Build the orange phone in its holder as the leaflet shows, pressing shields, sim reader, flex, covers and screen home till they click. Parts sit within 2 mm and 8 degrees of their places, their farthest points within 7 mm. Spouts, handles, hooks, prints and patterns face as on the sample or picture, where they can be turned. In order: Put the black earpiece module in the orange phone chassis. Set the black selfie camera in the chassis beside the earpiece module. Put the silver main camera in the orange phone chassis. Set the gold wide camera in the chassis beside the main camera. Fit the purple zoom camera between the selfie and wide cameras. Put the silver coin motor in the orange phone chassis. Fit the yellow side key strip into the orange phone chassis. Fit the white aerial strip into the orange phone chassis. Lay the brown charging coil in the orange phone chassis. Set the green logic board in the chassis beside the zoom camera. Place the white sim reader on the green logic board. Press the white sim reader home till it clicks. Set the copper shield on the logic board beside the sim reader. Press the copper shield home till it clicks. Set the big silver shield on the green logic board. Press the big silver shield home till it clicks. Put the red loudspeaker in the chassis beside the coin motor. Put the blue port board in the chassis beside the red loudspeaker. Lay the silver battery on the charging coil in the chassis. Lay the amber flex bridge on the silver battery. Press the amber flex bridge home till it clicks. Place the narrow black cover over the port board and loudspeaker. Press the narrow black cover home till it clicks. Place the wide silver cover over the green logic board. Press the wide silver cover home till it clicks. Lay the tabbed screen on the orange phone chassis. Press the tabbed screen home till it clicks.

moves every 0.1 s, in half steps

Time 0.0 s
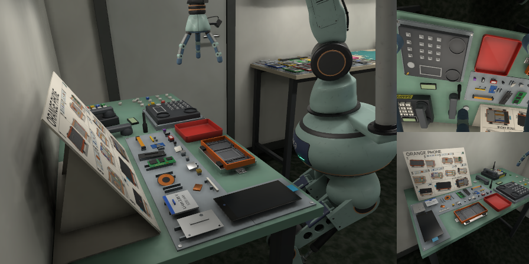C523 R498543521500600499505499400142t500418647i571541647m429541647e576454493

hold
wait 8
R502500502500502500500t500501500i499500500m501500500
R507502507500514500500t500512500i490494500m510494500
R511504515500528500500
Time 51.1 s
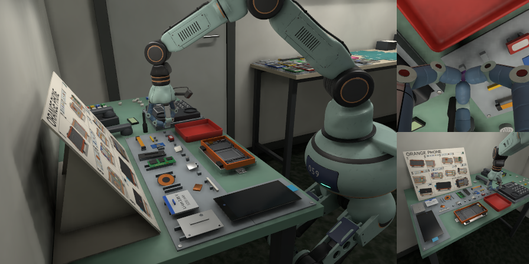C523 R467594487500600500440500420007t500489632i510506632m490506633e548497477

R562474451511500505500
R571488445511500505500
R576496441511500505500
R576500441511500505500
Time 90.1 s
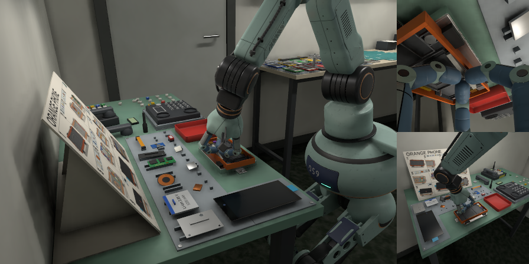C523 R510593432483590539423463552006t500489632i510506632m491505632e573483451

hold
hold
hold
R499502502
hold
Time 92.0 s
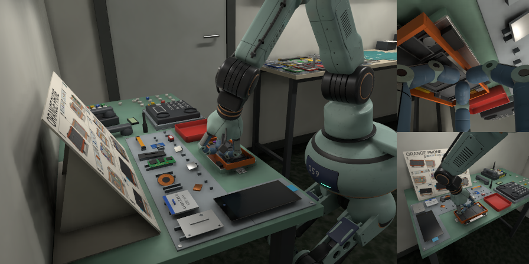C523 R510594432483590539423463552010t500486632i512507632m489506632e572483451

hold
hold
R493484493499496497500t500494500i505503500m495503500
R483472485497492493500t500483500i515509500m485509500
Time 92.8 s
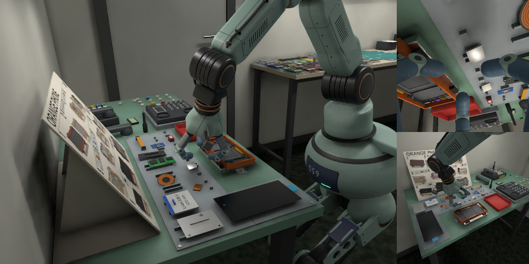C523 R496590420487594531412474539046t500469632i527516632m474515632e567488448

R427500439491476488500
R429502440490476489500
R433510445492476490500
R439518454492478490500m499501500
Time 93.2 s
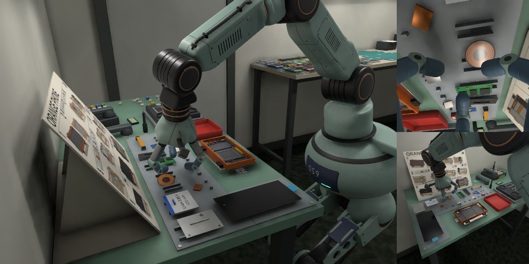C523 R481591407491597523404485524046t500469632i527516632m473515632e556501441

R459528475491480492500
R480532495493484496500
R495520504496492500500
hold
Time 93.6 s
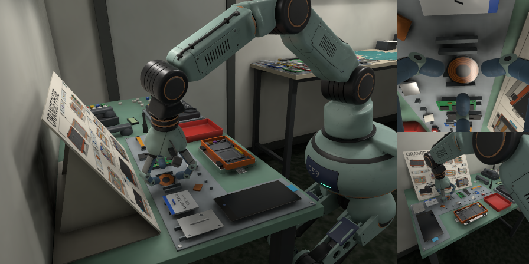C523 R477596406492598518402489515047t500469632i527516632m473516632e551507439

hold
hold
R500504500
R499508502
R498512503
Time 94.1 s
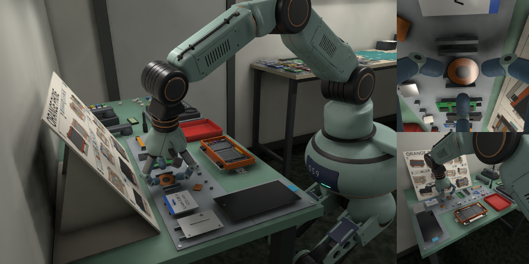C523 R477597406492598518402489515047t500469632i527516632m473516632e551507439

R497514505
R498514503
R501510503
R501506503
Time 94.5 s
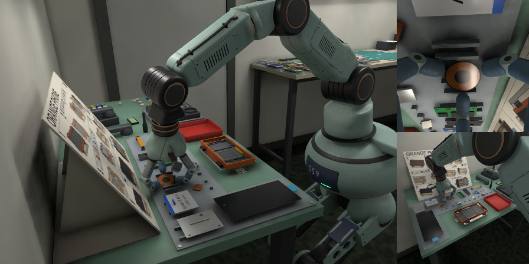C523 R477600407492598518402489515047t500469632i527516632m473516632e550508439

hold
hold
hold
Rt500504500i496498500m504498500
hold
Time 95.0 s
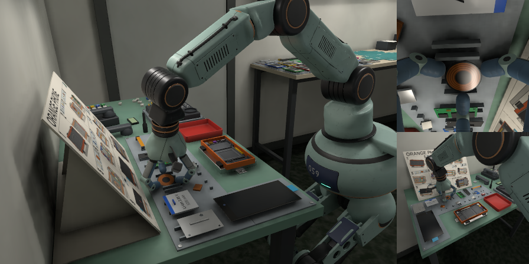C523 R477600407492598518402489515043t500471632i526515632m474515632e550508439

Ri496498500
Rt500505500i496498500m504498500
Rt500505500i496498500
Rt500499500i500499500m499500500
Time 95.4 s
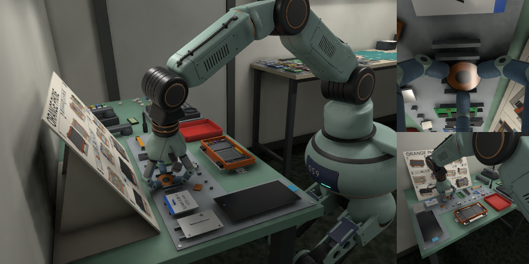C523 R477600407491598518402489515036t500474633i523513633m477514632e550508439

Rt500501499i497498498m502498499
hold
R501490498t500502499m503499499
R503472495
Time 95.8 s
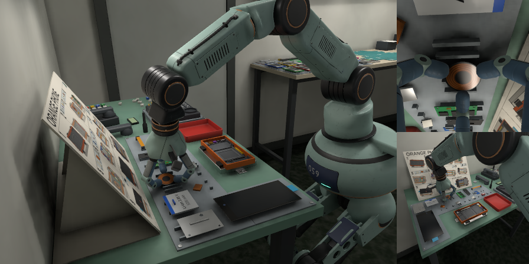C523 R477599407492598518402489515036t500474633i522513632m477513632e550507439

R515458502499496495500
R535452516497488489500
R555462533495480485500
R567482548493478484500
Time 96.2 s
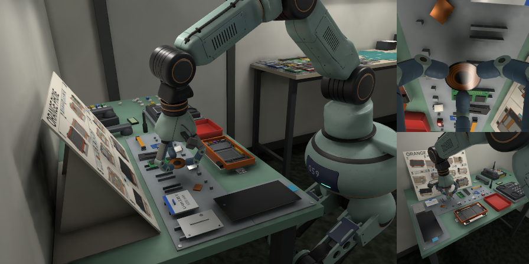C523 R486590411498599514400497504036t500474632i523513632m477513632e555499444

R573494556494478482500
R575500558494478482500
R577500559492478483500
R577500559492478483500
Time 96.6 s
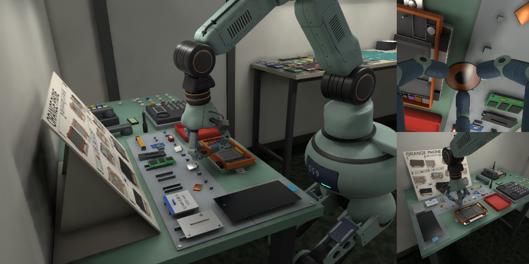C523 R503590424507599509401508487036t500474632i523513632m477513632e565488453

R573500556493478484500
R569502552492478483500
R554508542491480485500
R533518527493482489500
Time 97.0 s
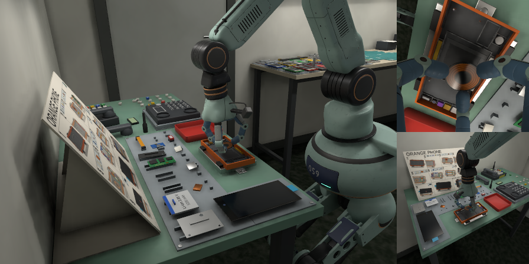C523 R516591434516599504406517470036t500474632i523513632m477513632e572481460

R516518512496486491500
R505510503
hold
hold
hold
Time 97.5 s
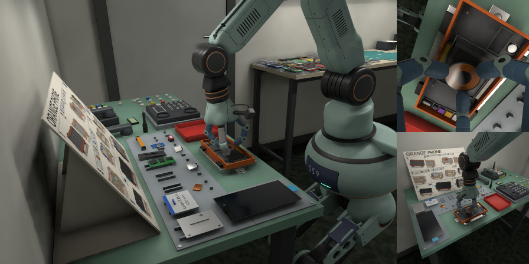C523 R518593435519598504408519466036t500474632i523513632m477513632e571482460

R500506500501500503500
R501512498501498505500
R502514497503498507500
R502514497504498505500
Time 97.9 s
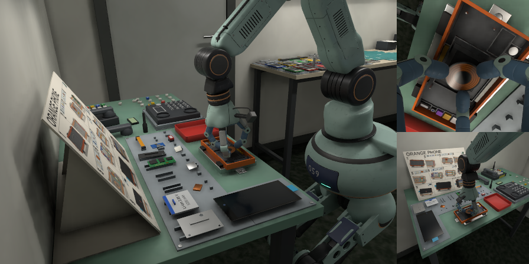C523 R518595434516599505408517465036t500474632i523513632m477513632e571481460

hold
hold
hold
hold
R499502502498500503500
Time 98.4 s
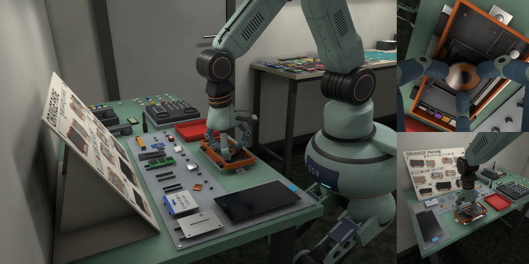C523 R518596434515599506408516465036t500474632i523513632m477513632e571482459

R499502502499500506500
hold
hold
hold
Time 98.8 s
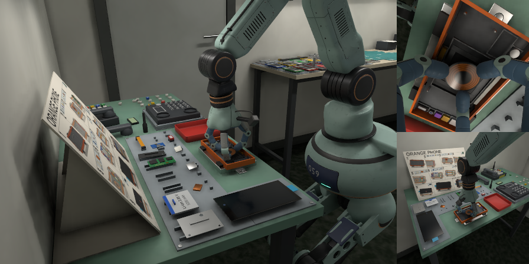C523 R518596434512599506407513465036t500474632i523513632m477513632e572481460

Rt500501500i499499500m502499500
Rt500499500i499500500m501500500
Rt500498500i502501500m498501500
Rt500497500
Ri503502500
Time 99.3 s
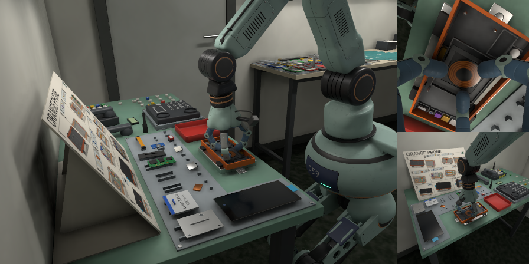C523 R518596434512599506407513465039t500472633i524513633m476514632e572481460

hold
hold
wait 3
R497482501497496501500t500506500i495498500m504498500
R488466500497490501500
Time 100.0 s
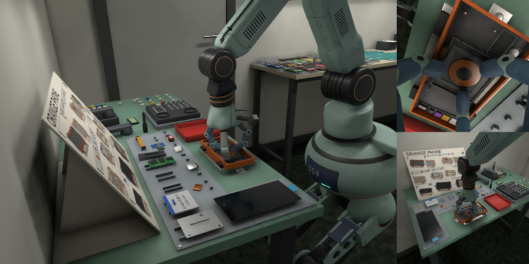C523 R518596434512599506407513465042t500471633i526515633m475514632e573480460

R471468498497478501500t500505500i496497500m504498500
R450478493496468502500t500500499i498499499m502499499
R439490493496466502500t500504497i493496495m507496496
R434498493495466501500t500500499i497498498m503498499
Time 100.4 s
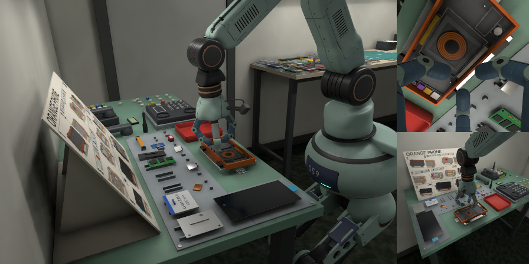C523 R510590433510599505415511448031t500476632i521512632m480512632e570482460

R431502493495464501500t500505498i491495496m508495496
R430502492495464504500t500500501i499499501m501499501
R430500492495466504500t500506498i493496497m507496497
R432500492495466504500t500498502i505503503m495503503
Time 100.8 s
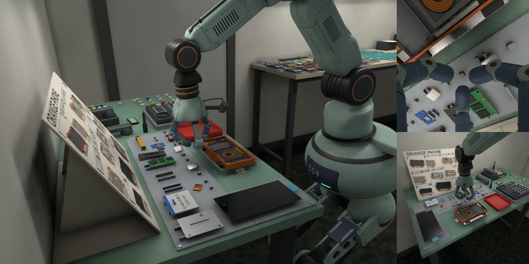C523 R494590432507600503433507427020t500480631i514508629m485508630e561489457

R431500491497464505500t500497502m494503503
R430500492497464505500i506504504
R431502493498466503500i503502502
R434502493498466503500
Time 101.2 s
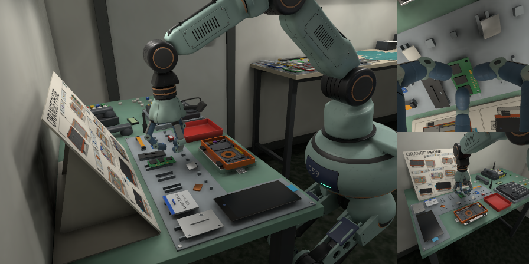C523 R479589430504600502455504411027t500478632i518511632m481511632e552497455

R439508493497464505500
R449514495497466505500
R469522497497470505500
R487526499498476503500
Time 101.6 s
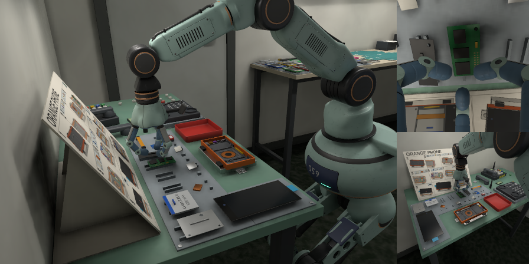C523 R466593429501600500482500402029t500478632i519511633m480511632e545505454

R498516499499486502500
R500506500
hold
hold
hold
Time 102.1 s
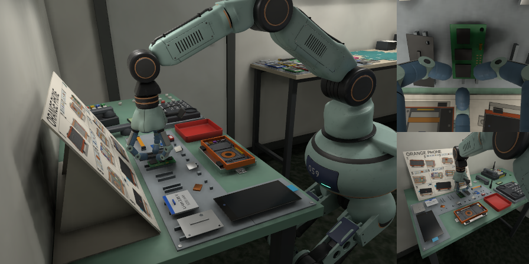C523 R466595429500600500488500401029t500478632i519511633m480511632e544506454

R500504500
R500510500
R500514500
R501514498
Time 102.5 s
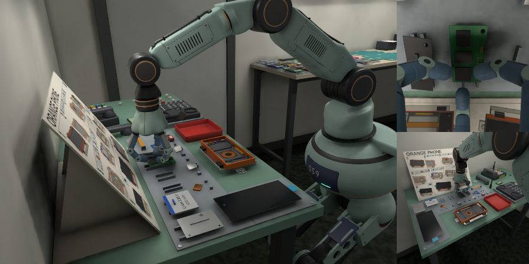C523 R466597429500600500488500401029t500478632i519511633m480511632e544506454

R501512498
R500510500
hold
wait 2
Rt500506500i496497500m504498500
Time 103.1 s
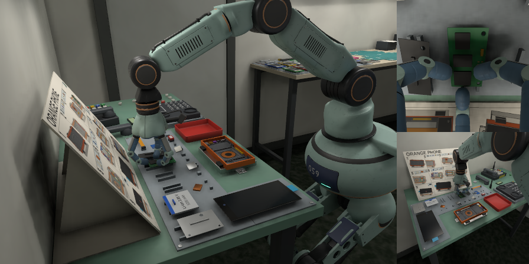C523 R466599429500600500488500401029t500478632i519511633m480511632e544507454

hold
Rt500505500i496497500m504498500
Rt500504500i495497500m504498500
Rt500499500i499500500m501500500
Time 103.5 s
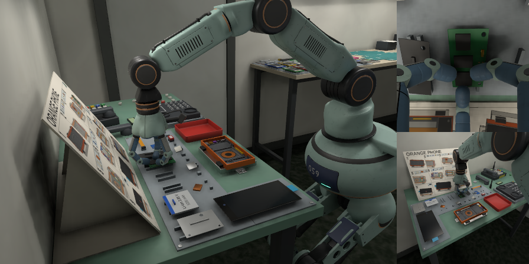C523 R466599429500600500488500401020t500483633i516509633m484509633e544507454

Rt500501498i496498497m503498498
Rt500503497i494497495m506497496
hold
hold
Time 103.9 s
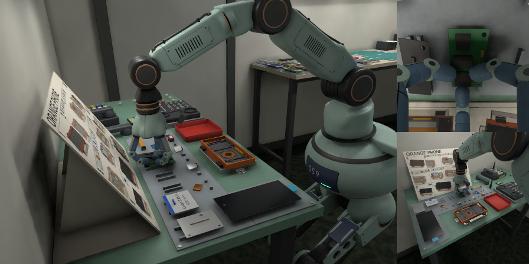C523 R466599429500600500488500401020t500483632i515509633m484509633e544507454

hold
R502490501
R503470502t500503498
R520458510499500502500
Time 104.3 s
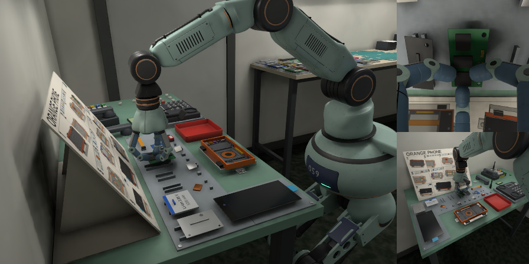C523 R467594429500600500488500401020t500483632i515509633m484509633e545506454

R548460522498500503500
R572472532499500506500
R586486539499500506500
R593496540497500505500
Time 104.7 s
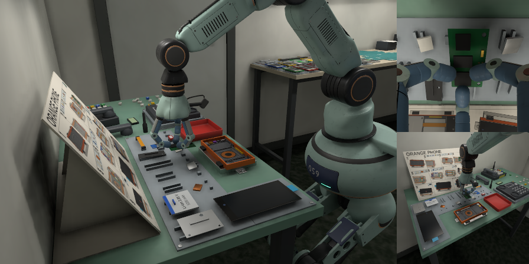C523 R480590435495600498488498401020t500482632i515508633m484509633e558490459

R593500540497500505500
R588500540498500503500
R586500539498500503500
R572504532498500503500
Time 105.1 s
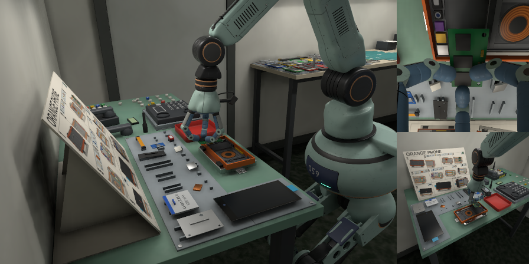C523 R502590445490599496488494401020t500482632i515508633m484509633e575479465

R550510521498500503500
R526510511
R511506505
hold
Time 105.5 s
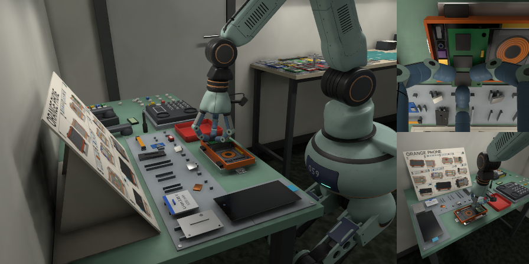C523 R507592447489599495488493401020t500482632i515508633m484509633e580476467

hold
hold
R500502500501500503500
R501502503
R501504503501500503500
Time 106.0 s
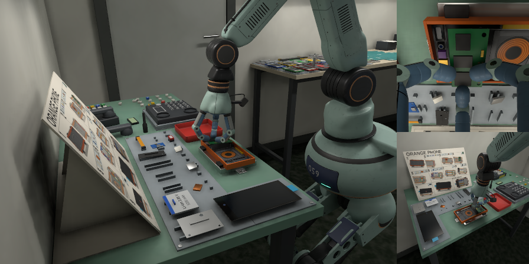C523 R507592447488599495488494401020t500482632i515508633m484509633e580476467

R500508500
hold
hold
hold
R499500502i495497497m506496496
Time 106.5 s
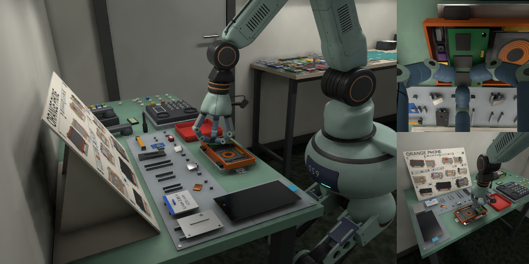C523 R507593447487599495488494401020t500482632i515508633m484509633e580476467

hold
hold
hold
R500502500
R500506500
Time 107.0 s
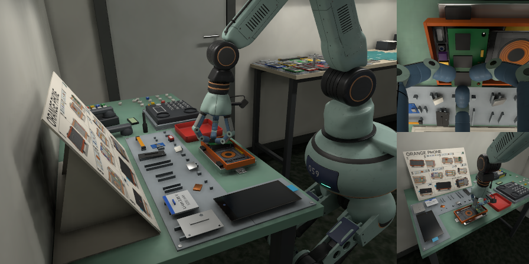C523 R507593447487599495488494401020t500482632i515508633m484509633e580476467

R500508500
R500508500
R500506500
hold
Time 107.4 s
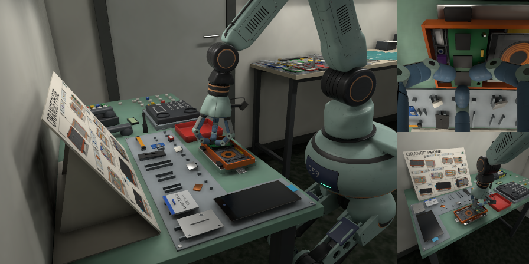C523 R507595447487599495488494401020t500482632i515508633m484509633e579477466

hold
Rt500502499i496498498m504497497
Rt500501500i499499499m501499499
Rt500499500i501501500m499501500
Rt500497500i503502500m497502500
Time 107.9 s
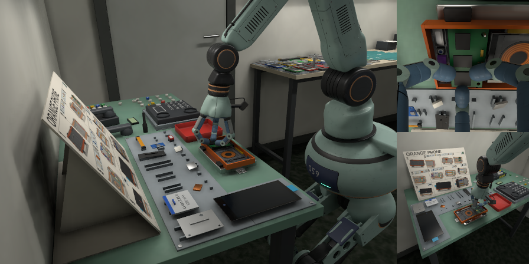C523 R507595447487599495488494401020t500482633i516508633m484509632e579477466

Rt500496500
Ri503502500
Rm499501500
hold
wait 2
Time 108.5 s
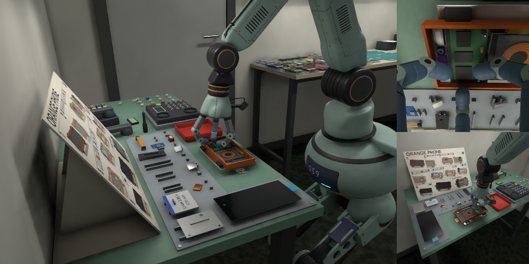C523 R507595447487599495488494401028t500478633i519511633m481511633e579477466

R496486500504496500500t500501500i499500500m501500500
R488472497510490499500
R470474491517484499500
R452486490524480498500
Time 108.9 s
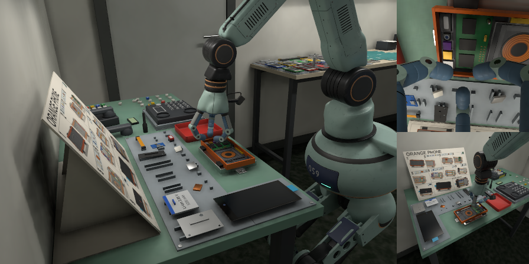C523 R504590447488599502495501400026t500479633i519511633m482511633e578477465

R440496487527478498500
R437500485525478497500
R434502485526478495500
R436506489526476495500
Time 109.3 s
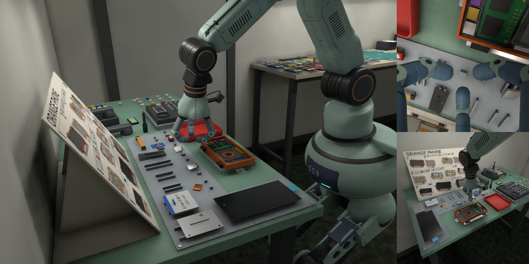C523 R490590444489597520512521403026t500479633i518511633m482511633e566485459

R448518496527476493500
R464528506526478492500
R479530511522482495500
R492526514516486496500
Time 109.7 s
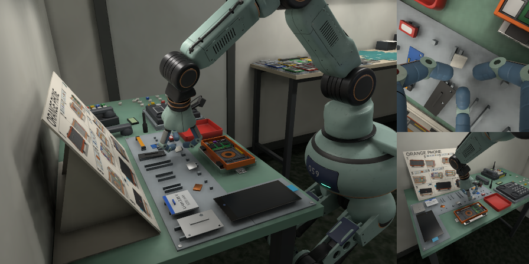C523 R482594445490593535528536411026t500479633i518511633m482511633e557494453

R499514509
R501504503503498499500
hold
hold
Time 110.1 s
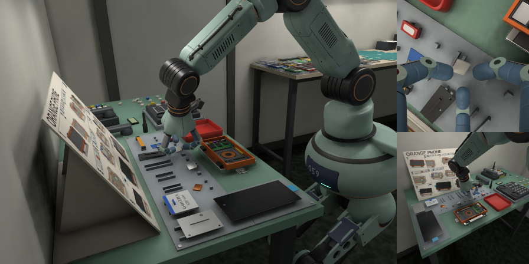C523 R481596447490591540533541415026t500479633i518511633m482511633e556495452

R501506503
R501510505
R500512507
R499512509
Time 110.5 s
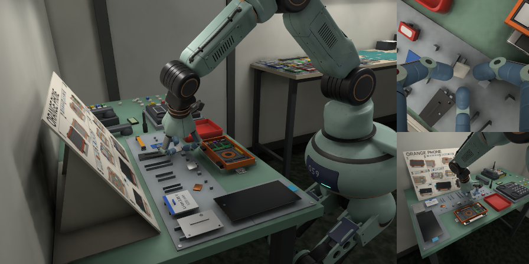C523 R481598448490591540533541415026t500479633i518511633m482511633e555495453

R499512509498500499500
R500510507
hold
Rm500500501
